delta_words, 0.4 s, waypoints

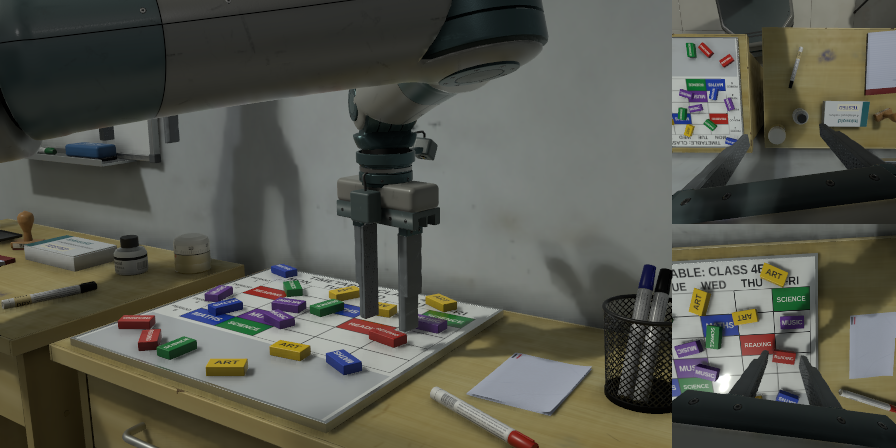R 56 311 887, 1 100 0, 66 0 -75, 57. L -323 114 1227, 0 100 0, -88 0 48, 128. Base. Camera 1107, -1 22 98, 100 3 0

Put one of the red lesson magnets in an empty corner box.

R left 2 down 19 near 2 tipaway 0 L right 0 B500500500
